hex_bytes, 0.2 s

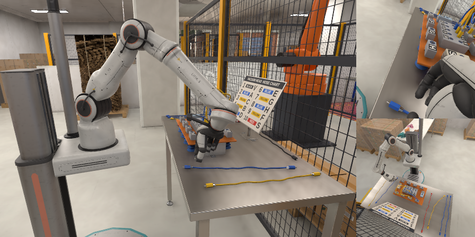R 75 430 850, -27 96 0, 4 1 100, 17, tips 24 40 155, 25 93 157, 9 62 105, -14 57 94, -30 55 85. Base. Camera 1368, 0 28 96, 100 1 0

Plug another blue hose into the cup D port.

80C8058167F081E7F7E0B800800800800800800800800800800800800800800800800800800
